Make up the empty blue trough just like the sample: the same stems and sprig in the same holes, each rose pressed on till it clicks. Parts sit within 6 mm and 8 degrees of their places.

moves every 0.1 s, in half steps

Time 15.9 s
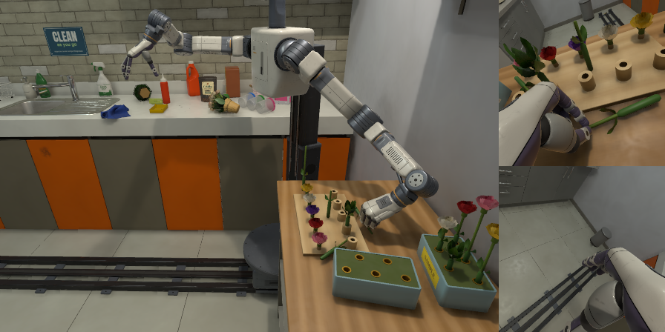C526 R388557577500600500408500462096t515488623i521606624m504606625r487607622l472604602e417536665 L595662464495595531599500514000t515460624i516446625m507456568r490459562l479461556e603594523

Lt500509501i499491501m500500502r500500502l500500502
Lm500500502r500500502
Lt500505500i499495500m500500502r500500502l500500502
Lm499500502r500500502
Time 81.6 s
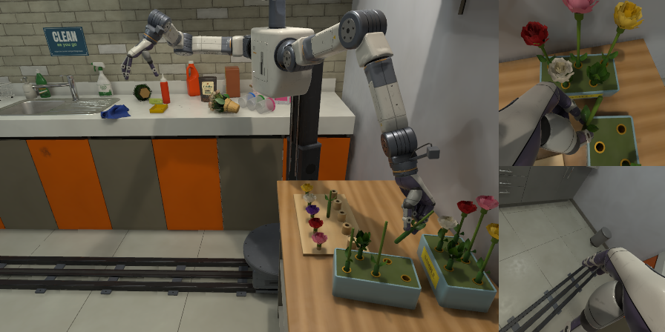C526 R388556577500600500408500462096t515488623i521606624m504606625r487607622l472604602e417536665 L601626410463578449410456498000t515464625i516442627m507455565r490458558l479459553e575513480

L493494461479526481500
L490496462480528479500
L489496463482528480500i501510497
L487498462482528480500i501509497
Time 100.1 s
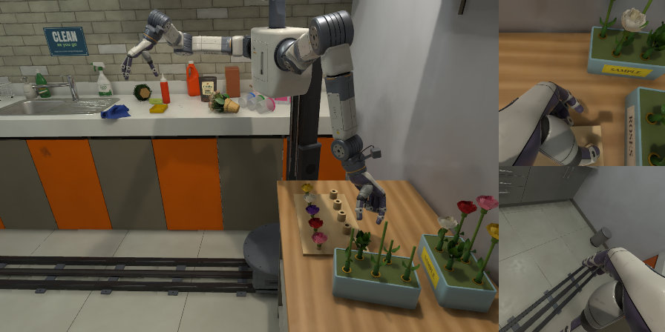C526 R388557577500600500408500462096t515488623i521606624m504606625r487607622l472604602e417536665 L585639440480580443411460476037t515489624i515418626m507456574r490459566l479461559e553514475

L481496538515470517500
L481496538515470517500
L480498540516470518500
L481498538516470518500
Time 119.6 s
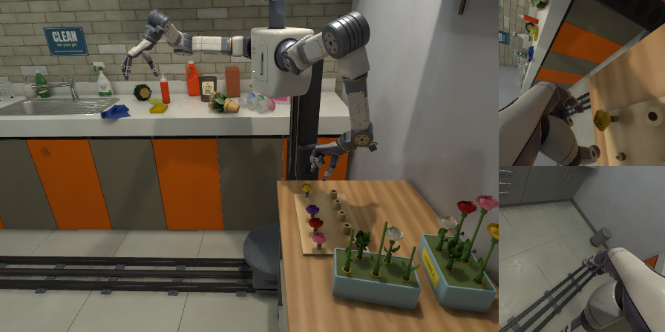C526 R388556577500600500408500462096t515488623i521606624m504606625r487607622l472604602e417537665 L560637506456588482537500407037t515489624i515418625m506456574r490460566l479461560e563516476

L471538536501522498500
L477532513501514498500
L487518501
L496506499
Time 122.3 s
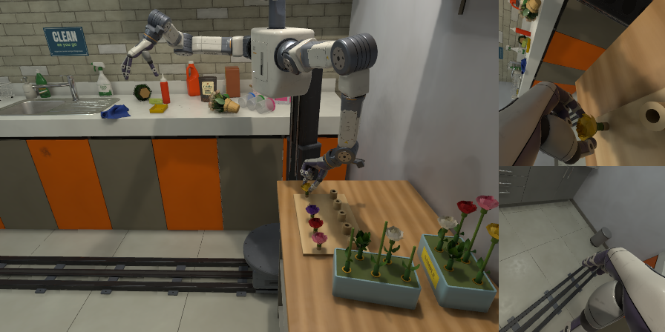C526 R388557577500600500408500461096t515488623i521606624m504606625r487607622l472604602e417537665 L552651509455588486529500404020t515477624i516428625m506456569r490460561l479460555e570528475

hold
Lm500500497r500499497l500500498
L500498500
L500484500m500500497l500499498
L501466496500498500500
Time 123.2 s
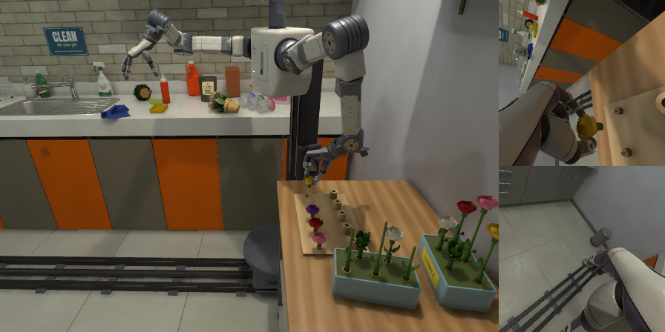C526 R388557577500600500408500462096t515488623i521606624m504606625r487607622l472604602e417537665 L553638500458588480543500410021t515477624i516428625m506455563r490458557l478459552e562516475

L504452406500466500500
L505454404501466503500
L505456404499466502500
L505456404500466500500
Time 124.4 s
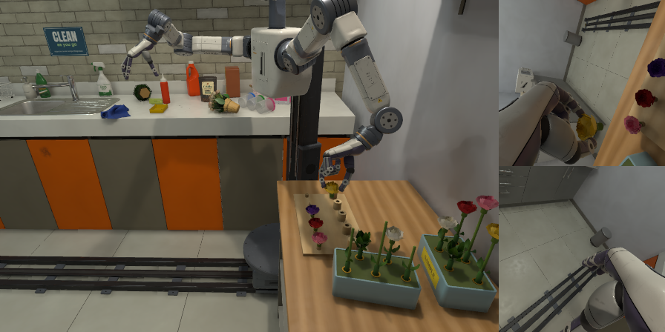C526 R388556577500600500408500461096t515488623i521606624m504606625r487607622l472604602e417537665 L556610438482588457592501462021t515477624i515428625m506455563r490458556l478458551e554501480

L501460403500466500500e490496500
L502460402500466500500e494500498
L504464401498466499500e493506495
L504468401498466499500e495512494
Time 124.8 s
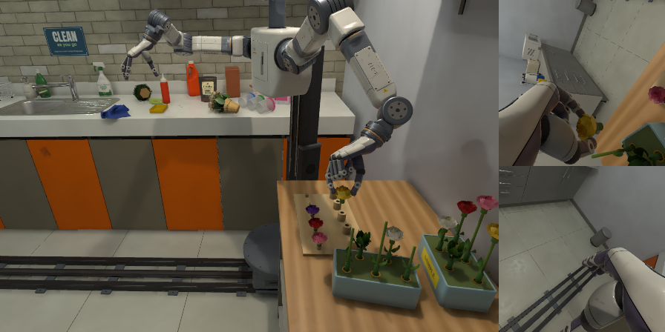C526 R388556577500600500408500462096t515488623i521606624m504606625r487607622l472604602e417536665 L557602417493589454599500485021t515477624i515428625m506455563r490458556l478458551e553502480

L504484406497468501500e498524489
L503504415497472501500
L502524443498480499500
L502532472
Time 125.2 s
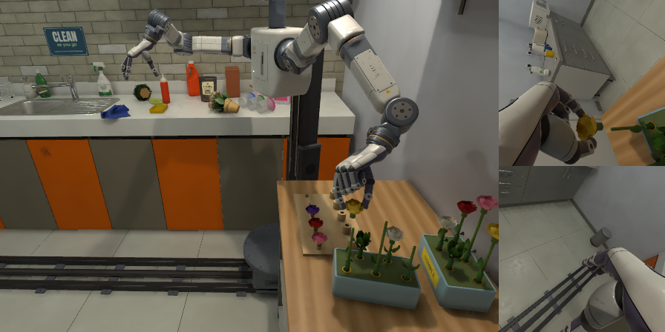C526 R388557577500600500408500462096t515488623i521606624m504606625r487607622l472604602e417536665 L557601400502589454600500505021t515477624i515428625m506455563r490458556l478458551e553508477

L502524494
hold
hold
hold
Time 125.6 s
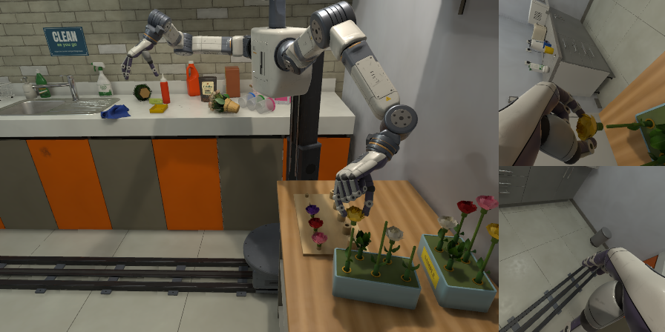C526 R388556577500600500408500462096t515488623i521606624m504606625r487607622l472604602e417536665 L558604399502588453600500506021t515477624i515428625m506455563r490458556l478458551e554510476

hold
L503504502
L505506506
L505508506
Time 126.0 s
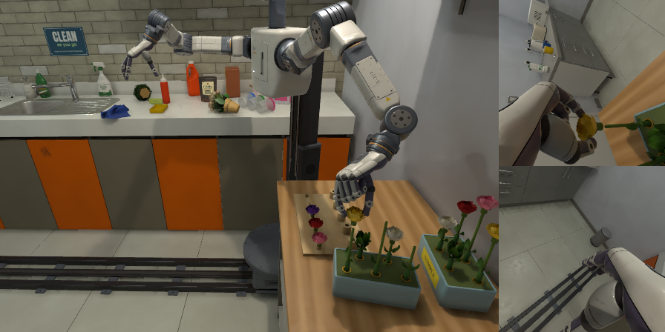C526 R388557577500600500408500461096t515488623i521606624m504606625r487607622l472604602e417536665 L558605400503588453600500506021t515477624i515428625m506455563r490458556l478458551e554510476

L502510501
L499510497
L498508496
L498506496
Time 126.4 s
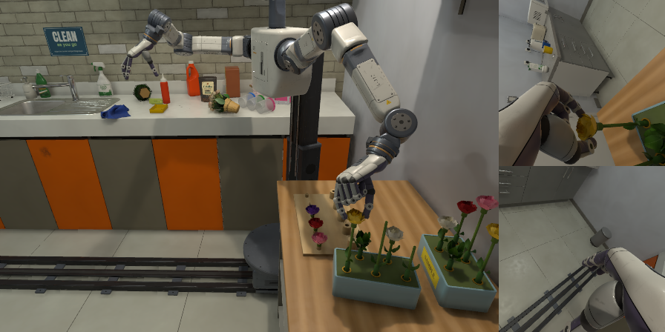C526 R388557577500600500408500462096t515488623i521606624m504606625r487607622l472604602e417536665 L558607399502588453600500506021t515477624i515428625m506455563r490458556l478458551e555511476

L498504496
L499504497
L500506500
L501508503
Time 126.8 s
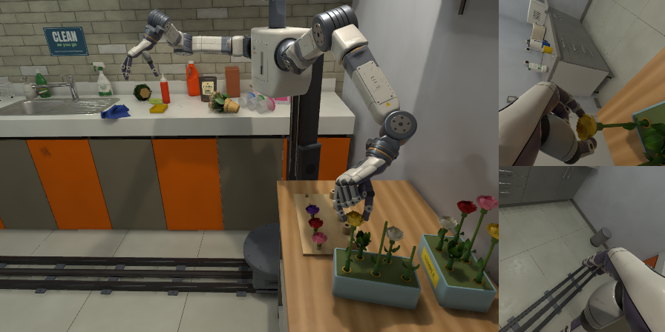C526 R388557577500600500408500462096t515488623i521606624m504606625r487607622l472604602e417536665 L558608399503588453600500506021t515477624i515428625m506455563r490458556l478458551e556512475

L501510503
L500510500
L500510500
L500508500
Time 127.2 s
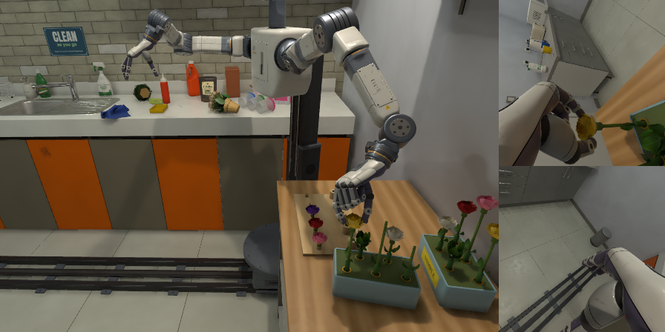C526 R388556577500600500408500462096t515488623i521606624m504606625r487607622l472604602e417536665 L558609399502588453600500505021t515477624i515428625m506455563r490458556l478458551e556513475

L500500500
hold
hold
hold
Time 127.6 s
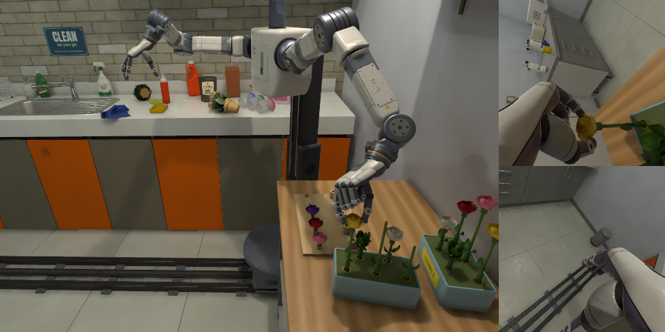C526 R388557577500600500408500461096t515488623i521606624m504606625r487607622l472604602e417536665 L558609399502588453600500505021t515477624i515428625m506455563r490458556l478458551e556513475

hold
hold
L502500501t502487497i502513497r500499500
Lt501494499i501506499
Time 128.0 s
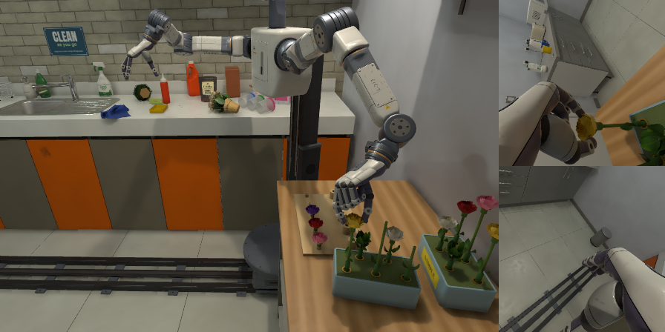C526 R388557577500600500408500462096t515488623i521606624m504606625r487607622l472604602e417536665 L558609399503588453600500506021t515477624i515428625m506455563r490457556l478458551e556513475

L500498500t500501500i500499500r500501500
L500494500t500502500i500498500r500501500
L500486500t500504500i500496500
L498474499
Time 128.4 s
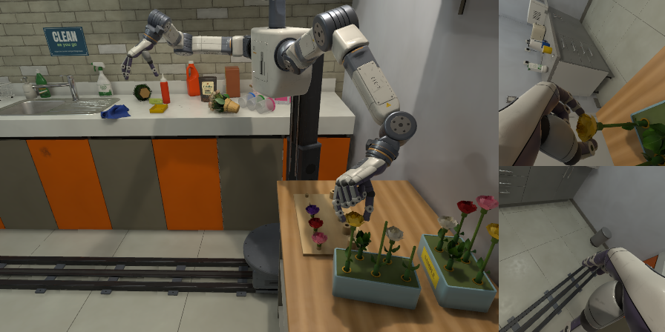C526 R388557577500600500408500462096t515488623i521606624m504606625r487607622l472604602e417536665 L558607399503588453600500506026t515480624i515425625m506455563r490458556l478458551e556512476

L499466497t500503500i500499500m500500501r500500501l500500501
L498476499m500501505r500501504l500502504
L500492500m500502507r500501503l500501503
Lm500501507r500501506l501502505
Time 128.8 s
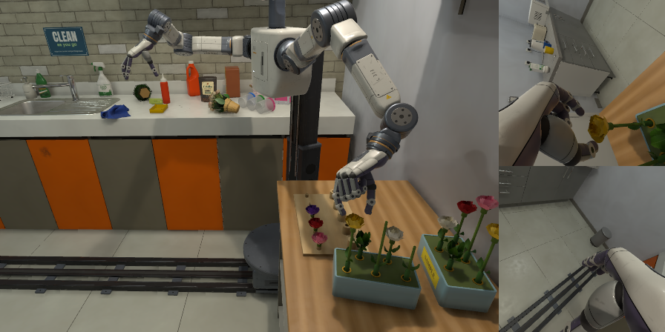C526 R388557577500600500408500462096t515488623i521606624m504606625r487607622l472604602e417536665 L558603399503588453600500505027t515482624i515424625m506457569r490459559l478459554e555509476

Li500499500m500500506r500501505l500500503
Ll500500503
Lm500500503r500500502l500500502
L497500501t500488500i500511500r500500502l501501503
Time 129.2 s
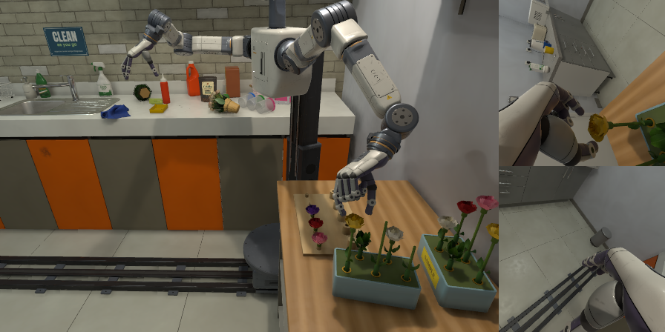C526 R388556577500600500408500462096t515488623i521606624m504606625r487607622l472604602e417536665 L558603399502588453600500506027t515482624i515424625m506457574r490460564l478460558e555509476

Lm500500501r500500502
L497500501t500488500i500512500
Lt500495499i500505499
Lt502482494i503518494m500500498r500500498l500500498
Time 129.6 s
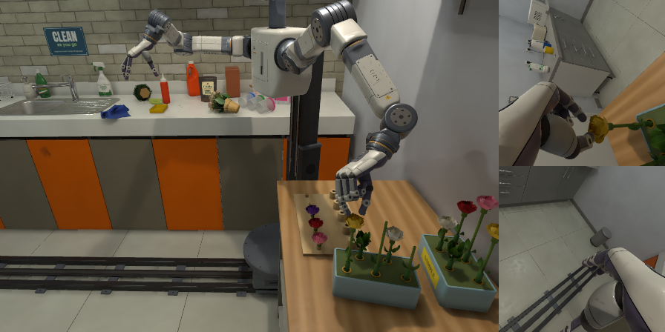C526 R388557577500600500408500462096t515488623i521606624m504606625r487607622l472604602e417536665 L558603399503588453600500506007t516469624i515437625m506457574r490460566l479461560e555509476

Lt500496499i501505499m500499500r499500500l501500500
L500504500t501486495i502515495m500500498r500500498l500500498
L500510500t498508503i498492503m500500501r500500501l500500501
L500518500t500496499i500503499m500500499r500500499l500500499
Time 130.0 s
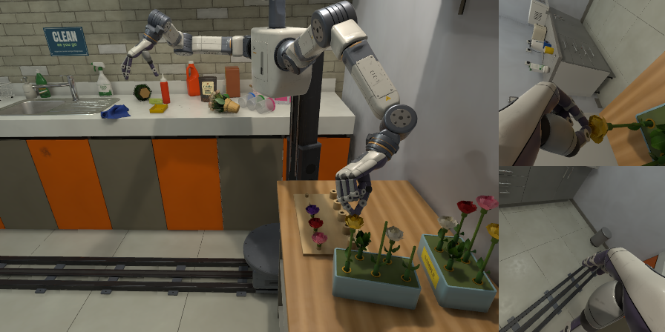C526 R388556577500600500408500461096t515488623i521606624m504606625r487607622l472604602e417536665 L557604399502588453600500505000t515461622i517446623m506457573r490460565l479461559e555510476

L500528500t499509503i498490503m500500501r500500502l500500501
L503538499i498490503m500500501r500500501
L506544499503498499500t500507502i498488504
L509548497i498489504
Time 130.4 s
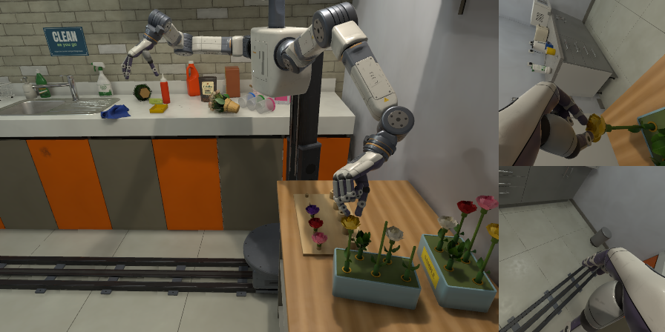C526 R388556579500600499408500462096t515488623i521606624m504606625r487607622l472604602e417536665 L556605400501587451600502505004t515468624i516442624m507457574r490460566l478461559e556511476

L511550495i498489504
Li498490503
Li498490503
Li498489503
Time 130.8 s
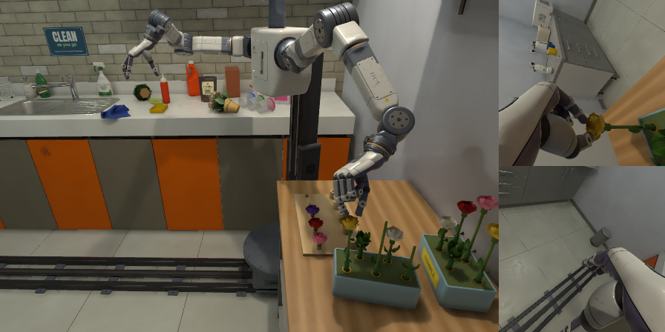C526 R388556579500600499408500461096t515488623i521606624m504606625r487607622l472604602e417537665 L556604400500587451600503505006t515469624i515440625m507457574r490460566l478461559e557511476

L512544493
L509532494e493510495
L507520493e488502497
L506508492i499492501
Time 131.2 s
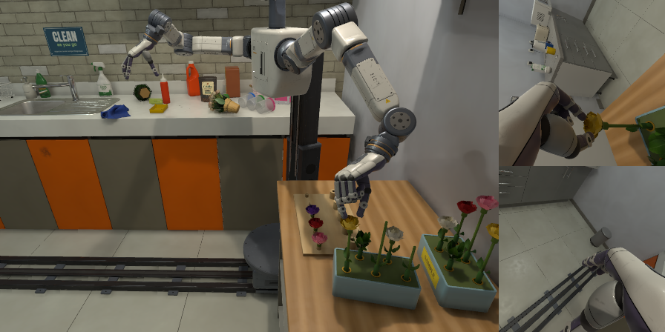C526 R388556577500600500408500462096t515488623i521606624m504606625r487607622l472604602e417537665 L557605399501588452600502506010t515469624i514432627m507457574r490460566l478461559e556511476

L503492495t500510500i500487499
L502488501i500487498
L501486503i501495498
Li501504499
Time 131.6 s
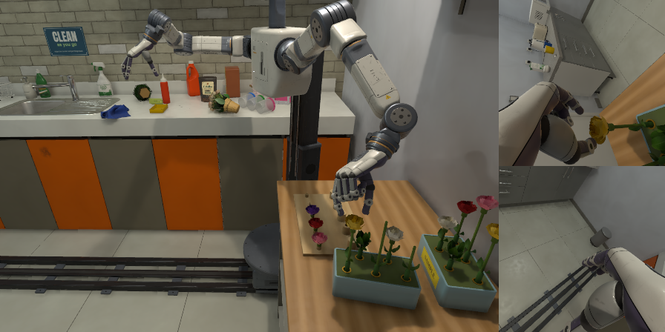C526 R388556577500600500408500462096t515488623i521606624m504606625r487607622l472604602e417536665 L558603399502588453600500506024t515478624i515422626m506457574r490460566l478461559e554509476

Li500506500
Li500505500
hold
hold
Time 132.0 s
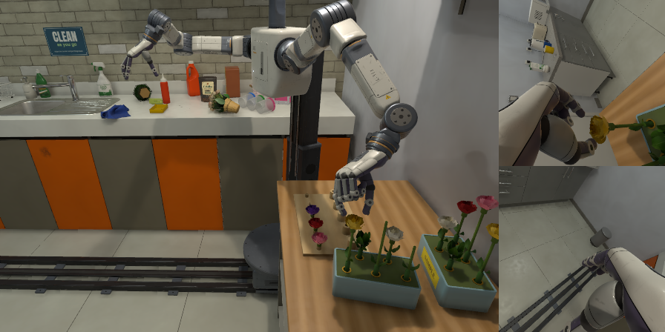C526 R388556577500600500408500461096t515488623i521606624m504606625r487607622l472604602e417536665 L558603399503588453600500506022t515479624i515427626m507457574r490460566l478461559e554509476

L502506501
L502512501i500501500
L500516500t500495499i500505499m500500499r500500499
L500514500t500497500i500503500m499500500r500499500
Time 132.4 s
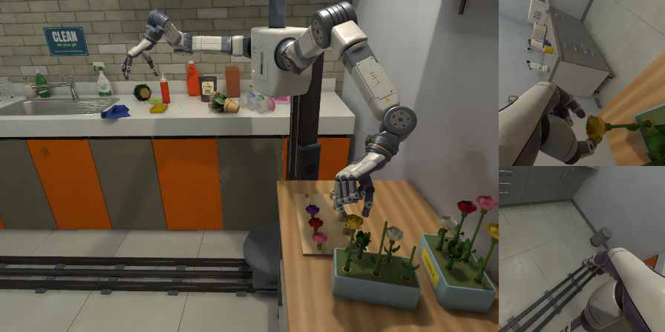C526 R388556577500600500408500462096t515488623i521606624m504606625r487607622l472604602e417536665 L558605399503588453600500506018t515476624i515430625m506457574r490460566l478461559e555510476

Lt500496499i500504499
L500502500t500502500i500499500m500500501r500500501
Lt500497499i500504499m501500500r500500499
Lt500498501i500503501r500501500
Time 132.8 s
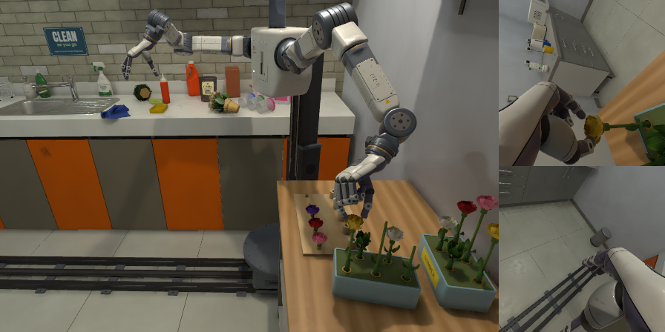C526 R388556577500600500408500462096t515488623i521606624m504606625r487607622l472604602e417536665 L558606399503588453600500506015t515475624i515432625m507457574r490460566l478461559e555511476

hold
Lt500498501i500503501m499500500r500500501
Lt500495500i500505500
Lt500497499i500504499
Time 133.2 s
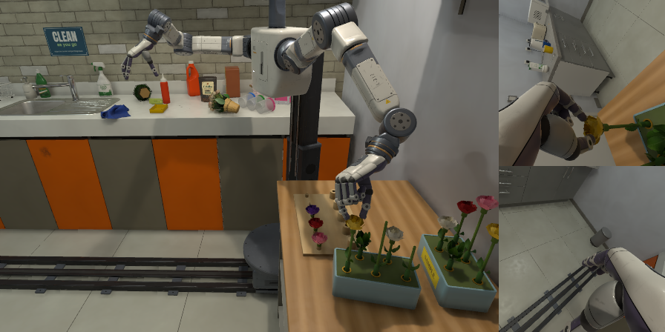C526 R388556577500600500408500462096t515488623i521606624m504606625r487607622l472604602e417536665 L558606399503588453600500506011t515472625i515435626m506457574r490460566l478461559e555511476

Lt501494498i501507497m500500499r500500498l501500499
Li501507498m500500497r500500497l501500497
Lt501494499r500500497
Lm500500497r500500497l500500497
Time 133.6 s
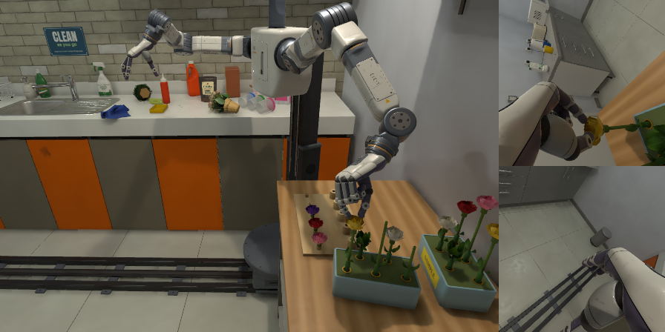C526 R388556577500600500408500462096t515488623i521606624m504606625r487607622l472604602e417536665 L558606399503588453600500506006t515469624i516439625m506457571r490460563l479461557e555511476

Lm500500497r500500497
Lt501495499i501505499m500500497r500500497l500499498
Lm500500497r500499498
L501504498t501495499m500499498l500499499
L503514499t501494499i501506499
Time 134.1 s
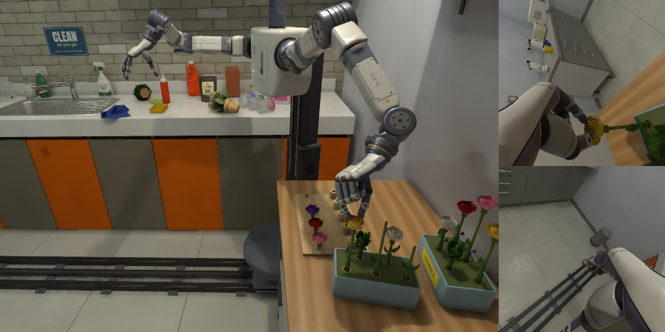C526 R388556577500600500408500462096t515488623i521606624m504606625r487607622l472604602e417536665 L558606399503588453600500506006t515468624i516440625m506456567r490459560l479460554e555511476

L504522498
L506528499
L507532497t502495499i501507498r499499499
L508536496t503496499i501506498m500500499l500500499
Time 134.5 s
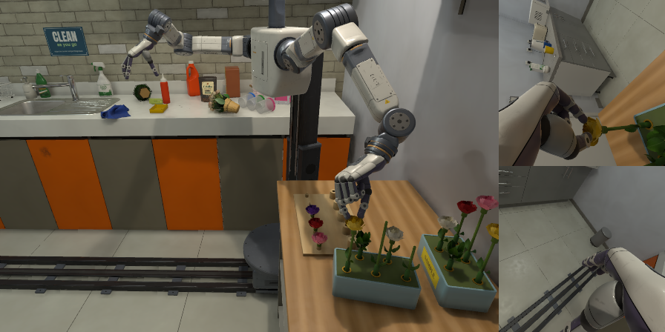C526 R388556578500600499408500462096t515488623i521606624m504606625r487607622l472604602e417536665 L557606400502588452600501506006t512468624i515439626m506456567r490459560l478460554e556512476

L509538494t504497499i501505498
Lt505498500i501504499m500500501l501500500
Lt506496500i501506499r500500501l501500501
Lt506494499i501508498
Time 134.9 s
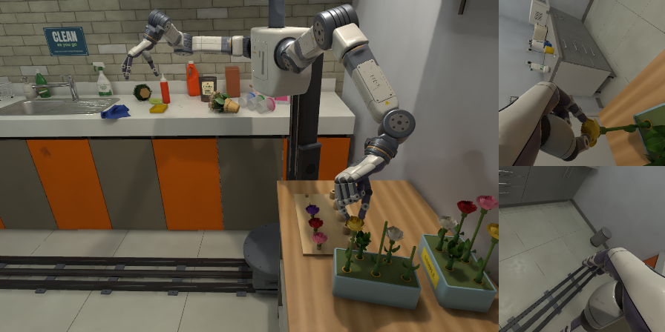C526 R388557578500600499408500462096t515488623i521606624m504606625r487607622l472604602e417536665 L558607400502587452600501506009t509470623i515437626m506456567r490458559l479460554e557512475

hold
L506530495t505495499i501507498
L505514493t501498500i500502500
L502498494t500501500i500499500
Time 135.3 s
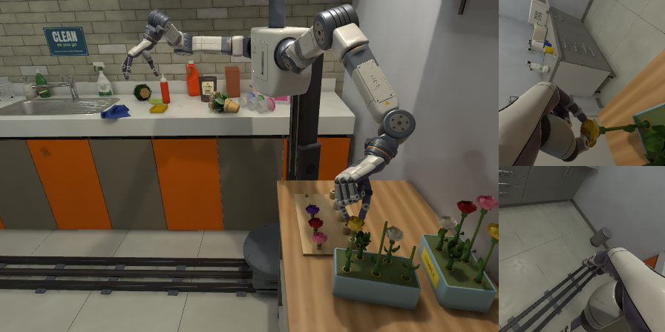C526 R388557578500600499408500462096t515488623i521606624m504606625r487607622l472604602e417536665 L558607400502588452600501506009t509470623i515436626m506456567r490458560l479460554e557512476

L499490494t500503500i500497500e487492501
L499484497
L502480501t500501500
L499480504t503500501i500499500m500500502r500500502l500500502
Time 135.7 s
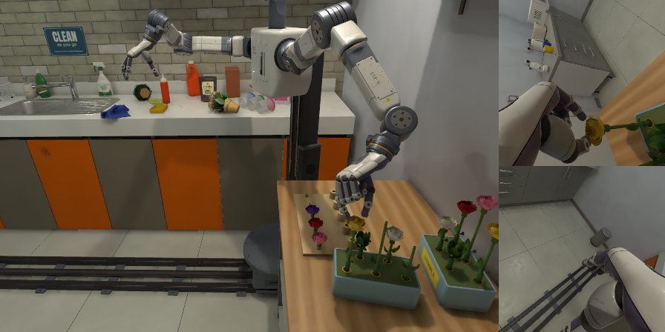C526 R388556576500600500408500461096t515488623i521606624m504606625r487607622l472604602e417536665 L558604399503588453600500506013t509472623i515434626m506456568r490458560l479460554e555510476

L499488502t504500501r500502503l500502503
Lt505501501m500500502r500502503
Lm500500502r500501503l501501503
Li500501500m500500502
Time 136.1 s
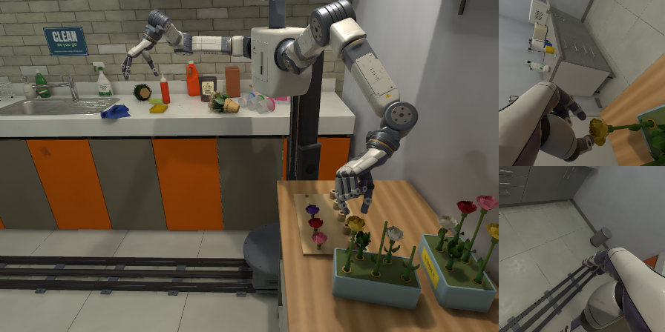C526 R388556577500600500408500462096t515488623i521606624m504606625r487607622l472604602e417536665 L558603399503588453600500506014t514473624i515433626m506456570r490460564l479461558e554509477

L500502500t501499500i500502500m500501504r500500502l500499502
L502506497t501494499i500506499m500501503l500499500
L504512491t501499500i500502500m500500503r500500501l500500501
L502516489t501496499i501505499m500500501l501500500
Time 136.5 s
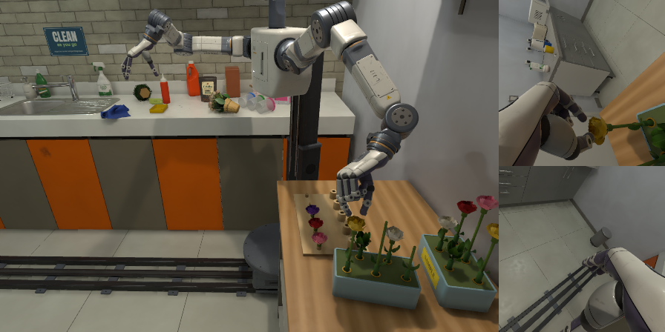C526 R388556577500600500408500462096t515488623i521606624m504606625r487607622l472604602e417536665 L558604398503588453600500506008t515469624i515437625m506457574r490460566l479461559e555510476

L502516494t500501500i500499500l500500501
L501512498
L499506502
L499506504t500501501i499499500
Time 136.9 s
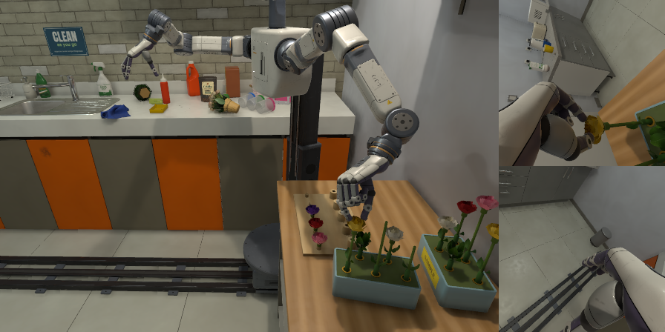C526 R388556577500600500408500462096t515488623i521606624m504606625r487607622l472604602e417536665 L558606397503588453600500506009t515470624i516436625m506457574r490460566l478461560e556512476

L498504506t501498500i500503500l501500499
L498504506t501493498i501507498m500500498r500500498l501500498
L498504506m500500497r500500497l501500497
Lt501493498i501507498m500500497
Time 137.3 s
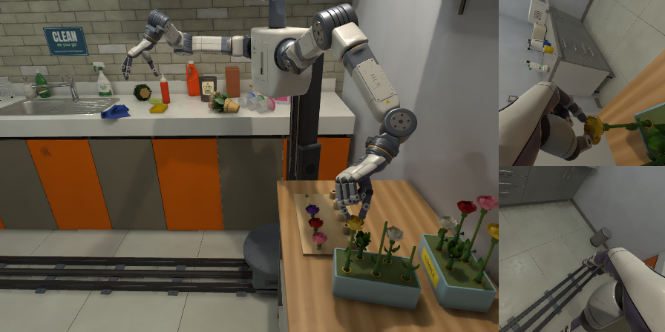C526 R388556577500600500408500462096t515488623i521606624m504606625r487607622l472604602e417536665 L558606399502588453600500506008t514470624i515437625m507457572r490460564l479461558e556511476

L502502501m500500497r500500497l500500497
L501498498m500500497r500500497
L501496498m500500497l500500498
L500490500m500500497r500499498l500499498
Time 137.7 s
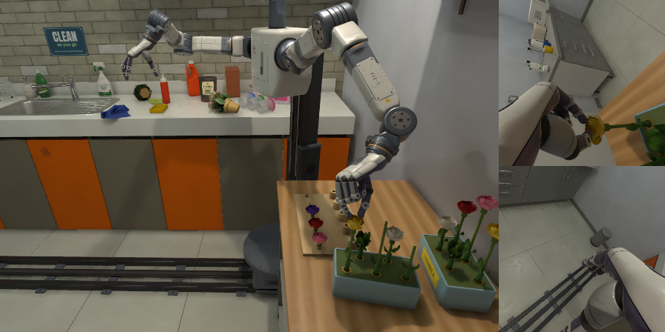C526 R388557577500600500408500462096t515488623i521606624m504606625r487607622l472604602e417537665 L558605399503588453600500506003t514466623i516441624m507456569r490460561l479461555e555510476

L500486500t501497500m500500497r500499498
Lt501500501i500499501m500499498
L500496500t500507502i499493502m499500507r500500506l500501506
hold
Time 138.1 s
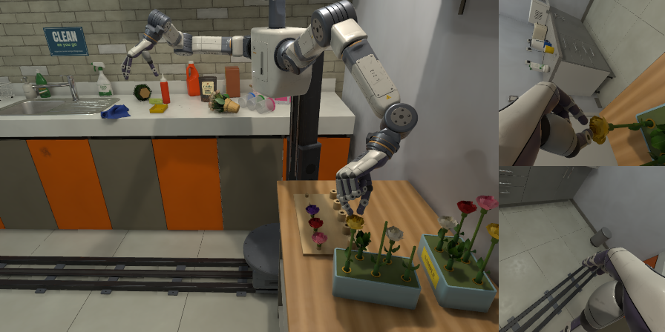C526 R388556577500600500408500462096t515488623i521606624m504606625r487607622l472604602e417536665 L558603399503588453600500506002t515465624i516441625m507456568r490460561l478460555e555509476

hold
Lm500500502r500500502
hold
L500496500
